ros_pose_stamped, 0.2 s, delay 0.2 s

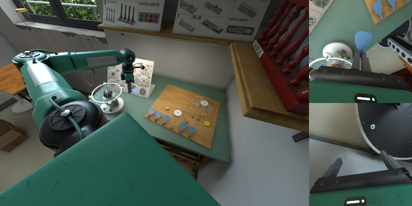R -81 -305 435, 0 1 -100, 64 77 1, 110. L 365 561 985, -21 -10 -97, -42 -89 18, 5. Base. Head 46 49. Camera 105 58 1471, 46 47 -75, 72 -70 0
right_pose: {position: {x: -0.0812, y: -0.3050, z: 0.4350}, orientation: {x: -0.338, y: -0.941, z: -0.006, w: 0.001}}
right_gripper: {position: 0.1100}
left_pose: {position: {x: 0.3649, y: 0.5608, z: 0.9855}, orientation: {x: 0.967, y: -0.224, z: -0.090, w: 0.075}}
left_gripper: {position: 0.0051}
base: {forward: 0.0000, left: 0.0000, turn_left: 0.000}
head: {pan: 0.801, tilt: 0.848}

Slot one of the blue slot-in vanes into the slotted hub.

right_pose: {position: {x: -0.0815, y: -0.3048, z: 0.4352}, orientation: {x: -0.338, y: -0.941, z: -0.006, w: 0.001}}
left_pose: {position: {x: 0.3113, y: 0.6543, z: 0.9980}, orientation: {x: 0.993, y: -0.099, z: -0.060, w: 0.036}}
left_gripper: {position: 0.0000}
base: {forward: 0.0001, left: -0.0001, turn_left: 0.000}
head: {pan: 0.799, tilt: 0.849}
